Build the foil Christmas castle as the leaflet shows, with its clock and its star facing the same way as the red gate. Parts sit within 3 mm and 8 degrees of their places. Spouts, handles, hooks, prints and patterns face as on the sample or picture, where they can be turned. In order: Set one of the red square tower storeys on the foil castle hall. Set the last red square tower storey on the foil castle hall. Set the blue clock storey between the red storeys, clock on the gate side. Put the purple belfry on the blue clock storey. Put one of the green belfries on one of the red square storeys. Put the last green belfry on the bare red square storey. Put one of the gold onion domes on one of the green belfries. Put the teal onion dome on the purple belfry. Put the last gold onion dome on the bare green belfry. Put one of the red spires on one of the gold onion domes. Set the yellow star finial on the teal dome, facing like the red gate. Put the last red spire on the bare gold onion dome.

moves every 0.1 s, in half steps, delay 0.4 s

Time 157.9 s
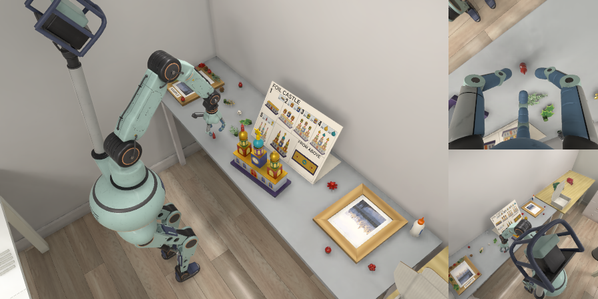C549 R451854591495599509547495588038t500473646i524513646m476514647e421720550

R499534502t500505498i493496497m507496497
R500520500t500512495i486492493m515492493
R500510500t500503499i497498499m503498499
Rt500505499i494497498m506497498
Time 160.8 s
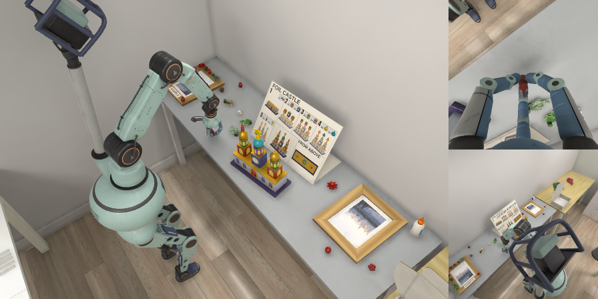C549 R450854584495599509549494587009t500487646i511506646m489507646e421717547

R506448407497522500500
R515448408497522500500
R524448409497522500500
R533448411497524500500
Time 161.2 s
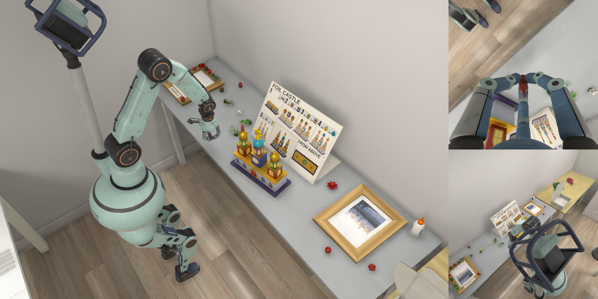C549 R450841564497600509562494578009t500487646i511506646m489507646e414705533

R542450415497524500500
R548450417497524500500
R554450418497522500500
R558452421498522499500
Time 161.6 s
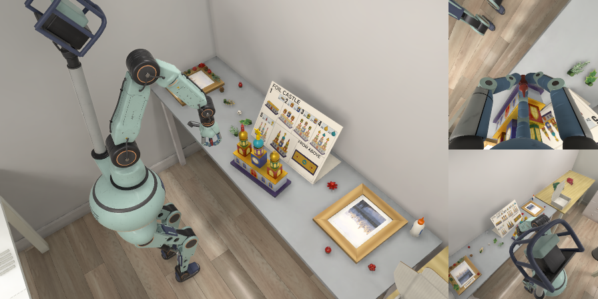C549 R455830545499600509575495566009t500487646i511506646m489507646e408698520

R561452423498524499500
R564452425497524500500
R566454429497522500500
R571456433498522499500
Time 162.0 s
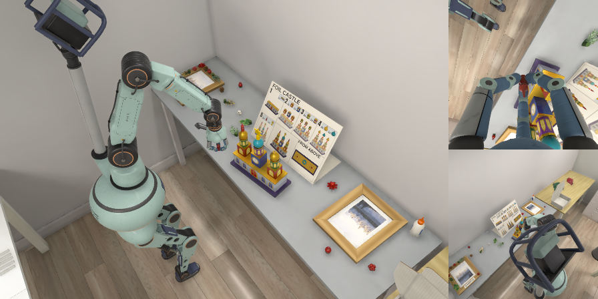C549 R466819527500600509585495553009t500487646i511506646m489507646e405695513

R573456437498522499500
R577454442497524500500
R583456451497524500500
R590460465498522499500
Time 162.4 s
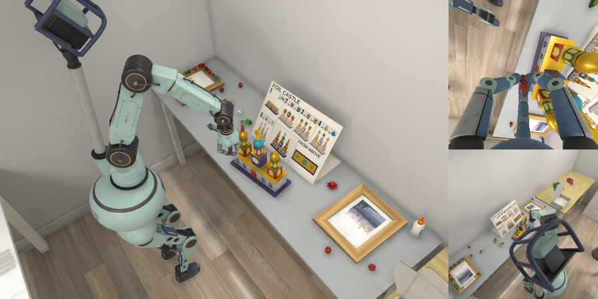C549 R481809511501600508593496537009t500487646i511506646m489507646e409696509

R593468489498522499500
R594476512498522499500
R593488535498518499500
R586500548498514499500
